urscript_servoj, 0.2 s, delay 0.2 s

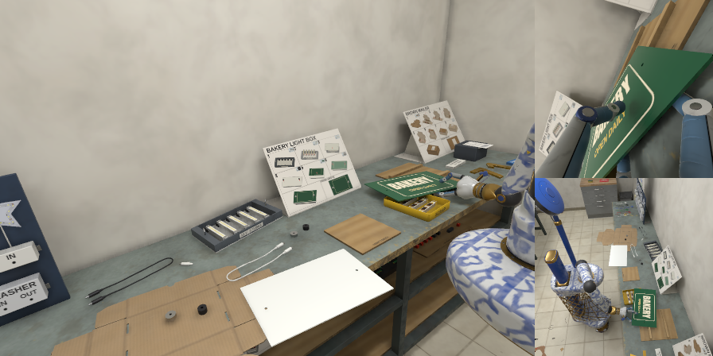R joints 71 68 14 104 123 66 4, 518 -392 46, 97 -16 -15, -14 9 -99, 60, tips 0 -6 145, 47 27 147, -46 27 147. Torso joints 586. Base. Camera -125 784 594, 82 -44 -36, -51 -86 -10
servoj([1.2392, 1.1806, 0.2461, 1.8230, 2.1472, 1.1482, 0.0655])
rq_move(147)
set_thumb([0.000, -0.006, 0.145])
set_index([0.047, 0.027, 0.147])
set_middle([-0.046, 0.027, 0.147])
set_torso([0.586])
set_base([0.000, 0.000, 0.0000])

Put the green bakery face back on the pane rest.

servoj([1.2368, 1.1606, 0.2509, 1.8325, 2.1556, 1.1381, 0.0702])
rq_move(145)
set_thumb([0.000, -0.006, 0.146])
set_index([0.047, 0.028, 0.147])
set_middle([-0.049, 0.027, 0.147])
